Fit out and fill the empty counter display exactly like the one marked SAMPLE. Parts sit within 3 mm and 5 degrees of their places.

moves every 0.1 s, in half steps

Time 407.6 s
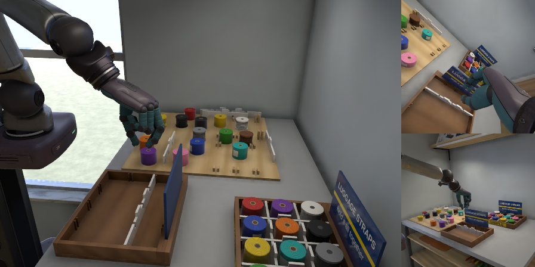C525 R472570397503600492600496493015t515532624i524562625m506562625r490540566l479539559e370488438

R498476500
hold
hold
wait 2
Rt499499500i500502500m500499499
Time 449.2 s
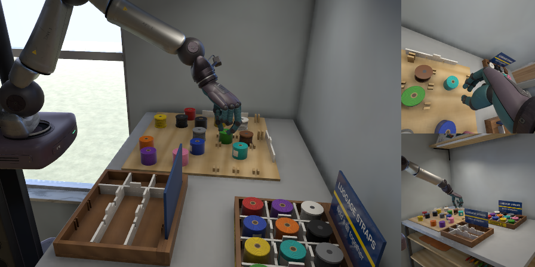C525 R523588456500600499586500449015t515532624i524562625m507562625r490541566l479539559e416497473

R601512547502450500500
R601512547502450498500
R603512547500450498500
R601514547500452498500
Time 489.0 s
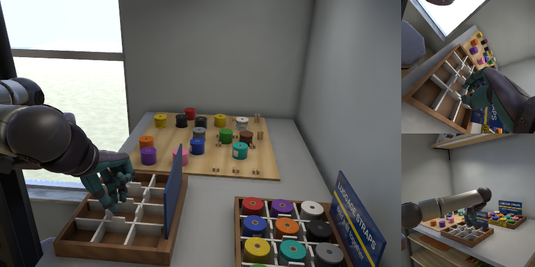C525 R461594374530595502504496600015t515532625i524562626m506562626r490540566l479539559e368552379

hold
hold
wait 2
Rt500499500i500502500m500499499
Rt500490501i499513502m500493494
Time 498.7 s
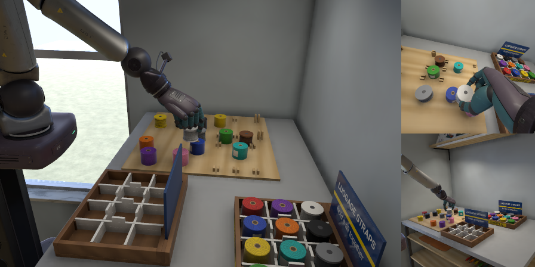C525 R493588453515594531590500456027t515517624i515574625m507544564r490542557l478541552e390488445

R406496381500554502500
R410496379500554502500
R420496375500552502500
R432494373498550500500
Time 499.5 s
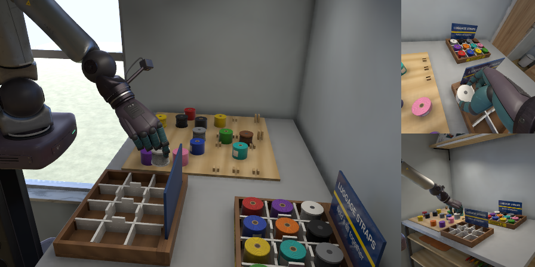C525 R478587417527594521560500420027t515517624i515574625m507544564r490542557l478541552e380485454

R519522444
R514528468
R506522486
hold
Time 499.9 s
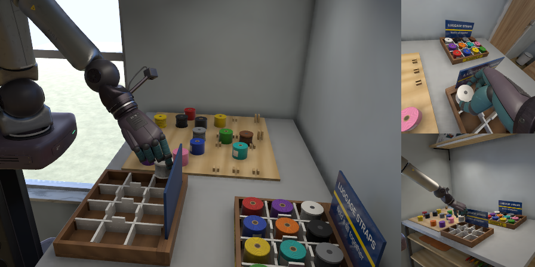C525 R480591411528594520559500419027t515517624i515574625m507544564r490542557l478541552e386486450

Rt499508499i501492499
hold
hold
hold
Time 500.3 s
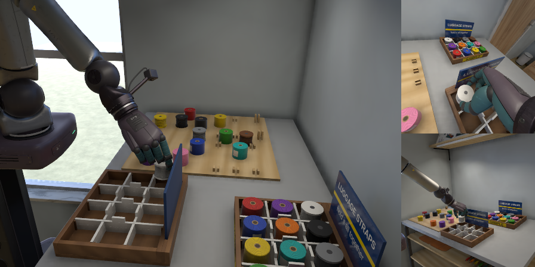C525 R480592411528594520559500419027t513517624i515573626m507544564r490542557l478541552e387487450

hold
R498500502
hold
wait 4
Rt502508499
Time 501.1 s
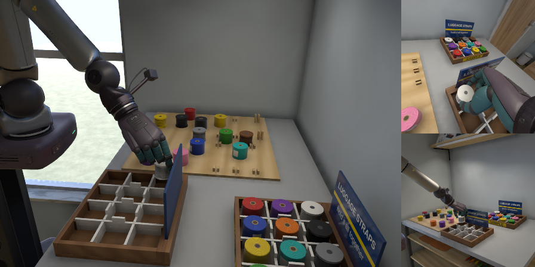C525 R480592411528594520559500419027t513517624i515573626m507544564r490542557l478541552e387487450

hold
hold
R500512498
R500524498
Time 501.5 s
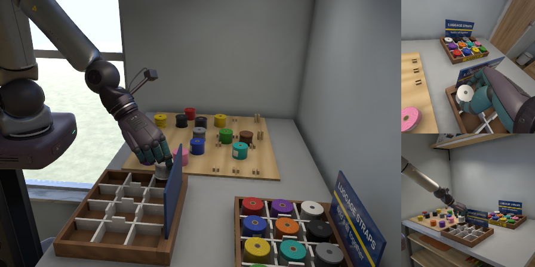C525 R480592411528594520559500419027t514517624i515574626m507544564r490542557l478541552e387487450

R500538498
R500542498
R500542498
R498538498
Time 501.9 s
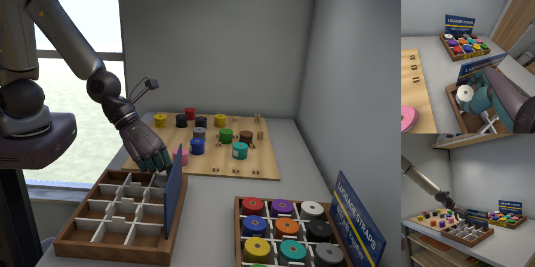C525 R480598411528594520559500419027t514517624i515574626m507544564r490542557l478541552e392488449

R498530500
R498520500
R498510500
hold
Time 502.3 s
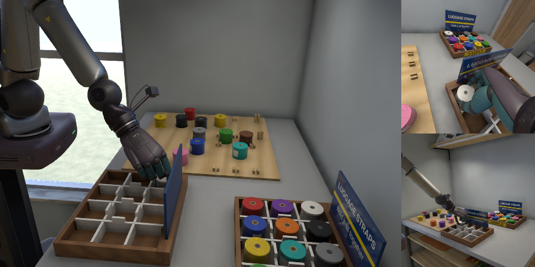C525 R480602411528594520559500419027t514517624i515574626m507544564r490542557l478541552e397489450

hold
hold
Rt500506499i501494499
Rt500502500i500498500
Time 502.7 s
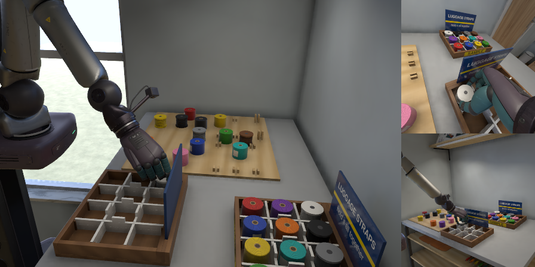C525 R480603411528594520559500419027t514517624i515574626m507544564r490542557l478541552e397489450

Rt500499500i500501500
Rt500497500i500503500
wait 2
R498496500t500501500i500502500m500499504r500499502l500500502
R498482500m500500506r500499504
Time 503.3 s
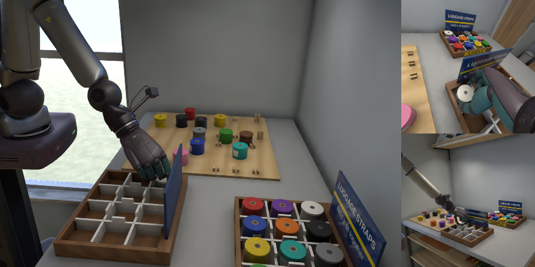C525 R480602411528594520559500419031t514515624i515577626m507544566r490541558l478541553e397489450

R498464504t501501500i500501500m500499507l501498504
R492454528500498500500m500500506l500499503
R487452558500494500500r500500502
R481462596500482500500r500500502l500500502
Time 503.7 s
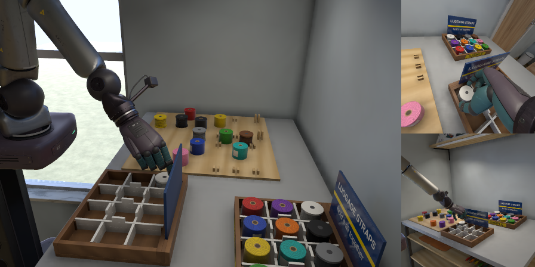C525 R480596415528594521560500420030t515515624i515578626m507544573r490541562l478540557e391487452

R478474622500470500500t500501500r500500502
R478486638500458500500r500500502
R480494642500452502500m500500501r500500502l501500501
R488496644500448500500r500500502
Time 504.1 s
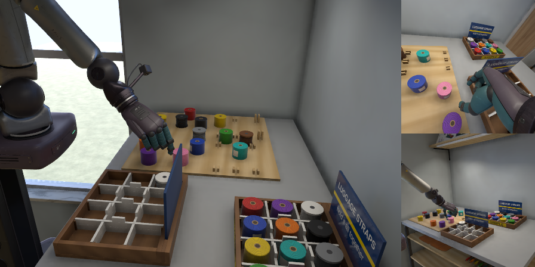C525 R477593436522594526575500434030t515516624i515578626m507544574r490541565l478540558e382485456

R494498646500446500500
R502498646500446500500r500499501l500499501e491502464
R506498648502446500500e505504458
R512498646502446500500
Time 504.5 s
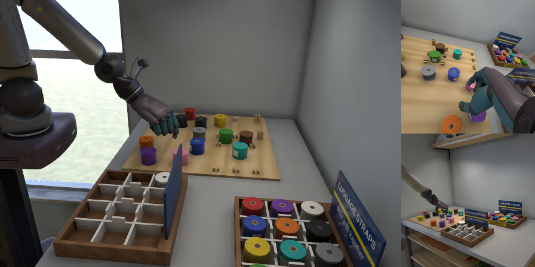C525 R477593459514594530591500458030t515516624i515578626m507544574r490540566l478539559e379485452

R516496646502446500500
R518498646502446500500l501500500
R520498646502446500500
R520498646502448500500
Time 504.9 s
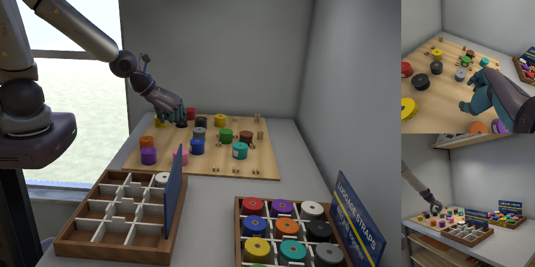C525 R480593482504594534599500486030t515516624i515578626m507544574r490540566l479539559e385487446

R520498644502448500500
R518500636500452500500
R516502626500458500500
R514506608500470498500
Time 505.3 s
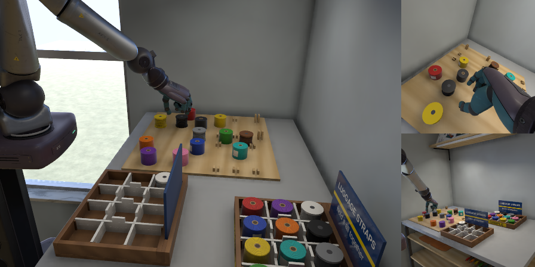C525 R483593503496594534599501511030t515516624i515578626m507544574r490540566l479539559e397491443

R511510592502480498500
R507514570502488498500
R505516550
R502512528
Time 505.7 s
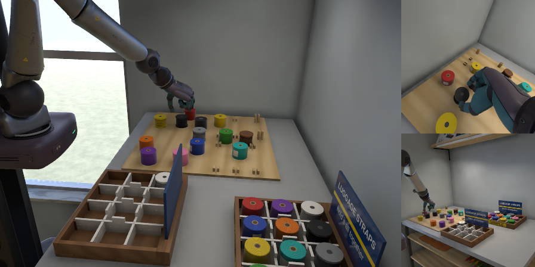C525 R485595514494594534598500518030t515516624i515578626m507544574r490540566l479539559e405492447

hold
R498502504500500500500
R498500500
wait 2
R498498498
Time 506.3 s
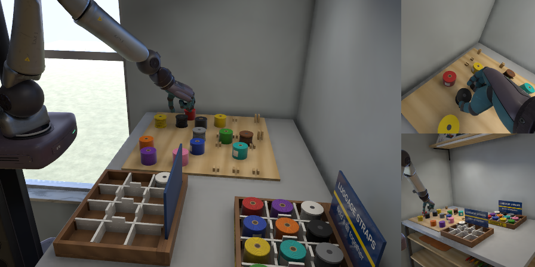C525 R485596515494594534598500518030t515516624i515578626m507544574r490540566l479539559e407493449

R498500498t500494500i500506500
R498508498t500493500
R498520498i500505500
R498528498
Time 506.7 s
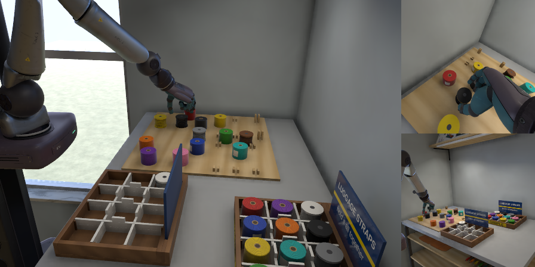C525 R485598515494594534598500518039t515510624i515584626m507544574r490540566l479539559e407493450

R498530498
R498526498
R498520498
R498512498
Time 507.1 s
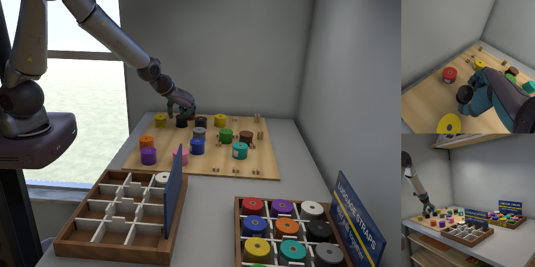C525 R485602515494594534598500518040t515509624i515584626m507544574r490540566l479539559e410494452

hold
hold
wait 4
R498498496
hold
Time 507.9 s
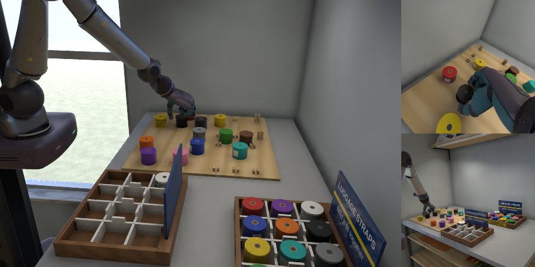C525 R485603515494594534598500518040t515509624i515584626m507544574r490540566l479539559e410494452

hold
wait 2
Rt500507500i500496500
hold
Ri500496500
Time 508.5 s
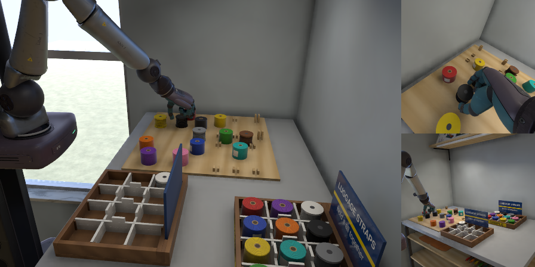C525 R485603514494594534598500518033t515514624i515581626m507544574r490540566l479539559e410494452

Rt500504500i500495500
Rt500503500i500495500
Rt500503500i500494500
Rt500503500i500494500
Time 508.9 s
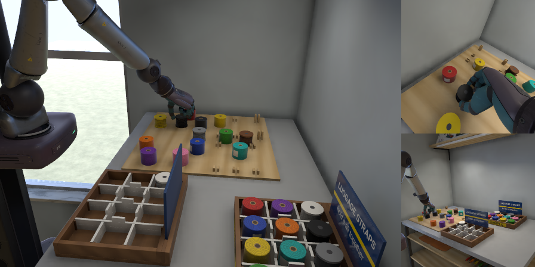C525 R485603515494594534598500518027t515517624i515576626m507544574r490540566l479539559e410494452

Rt500501500i500497500
Rt501506499i501494499m500500498r500501498l500500499
Rt501508499i501493499m500500497r500500497l500500497
R498490500t501509499i501492499m500500497r500500497l501500497
R498474500m500500497r500500497
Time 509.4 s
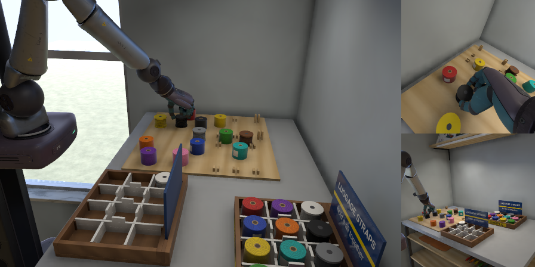C525 R485602515494594534598500518026t515518624i515574626m507544571r490540563l479539557e410494452

R498454490m500500497r500500497l501501498
R496438476500502500500m500500497l500500498e463494447
R493434446500506500500i501491498m500500497r500500497l500500498
R489442412500512500500
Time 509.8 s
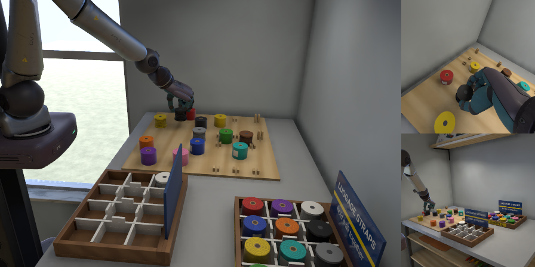C525 R485594510494594534599500516026t515518624i515574626m507544567r490540560l479539554e405492446

R484458382500522500500t500508499m500500497r500501498l500501498
R480472364500532500500
R480484356500538500500
R478490354500544500500i501492499m500501499r500501499l500501499
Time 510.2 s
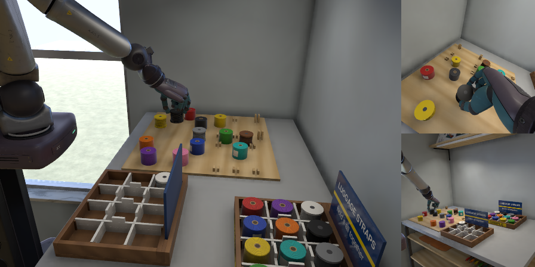C525 R482589490500594534600500500026t515518624i515574625m507544565r490541558l478540553e391490439

R478494352500546500500
R478496352500546500500
R478496350500546500500
R480496350500546500500
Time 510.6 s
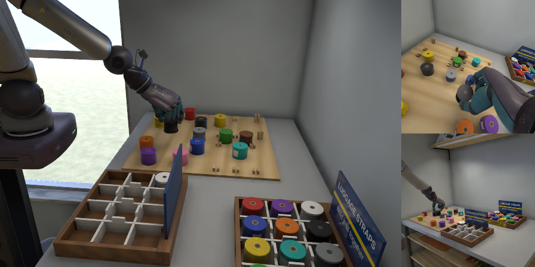C525 R479588467509594533597500476026t515518624i515574625m507545564r490541558l478541552e379487441

R478496350500548502500
R480496352500548500500
R482496352500546500500
R484496352498546500500
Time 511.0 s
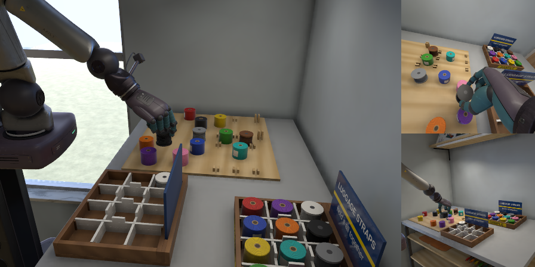C525 R476588444517594531588500452026t515518624i515574625m507545564r490541558l478541552e372486444

R488496352498546500500
R492496352498548500500e510498510
R500494356500546500500e522500502
R506494358500546500500e532502494
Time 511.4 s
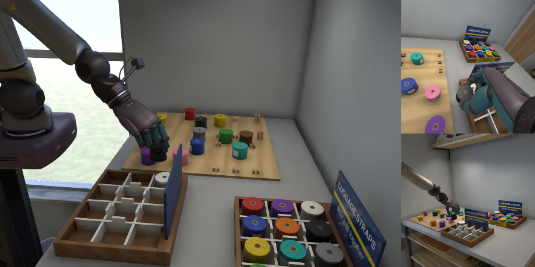C525 R475587422523594526573500432026t515518624i515574625m507545564r490541558l478541552e373486445

R514496366500540500500
R516498378498534500500
R519504394498524500500
R517510410498516500500
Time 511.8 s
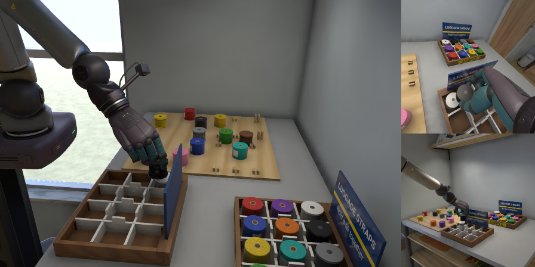C525 R478588403527594521560500420026t515518624i515574625m507545564r490541558l478541552e379487441

R511518432
R507524456
R502524476
R500516490500502500500
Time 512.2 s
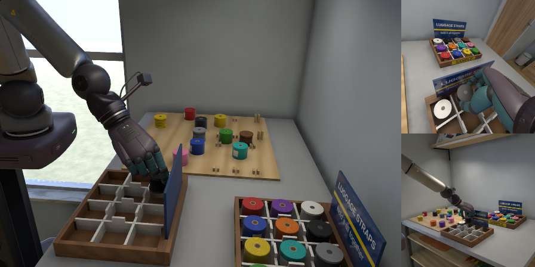C525 R479591395528594520558500419026t515518624i515574625m507545564r490541558l478541552e382489436

hold
R498502500t502508499r500501500
hold
hold
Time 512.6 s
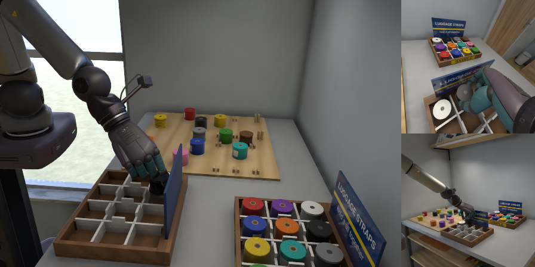C525 R479592395528594520558501418026t516518625i515574625m507545564r490542558l478541552e383490435

hold
hold
hold
R498498502
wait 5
R498510500t499508499
R498524500
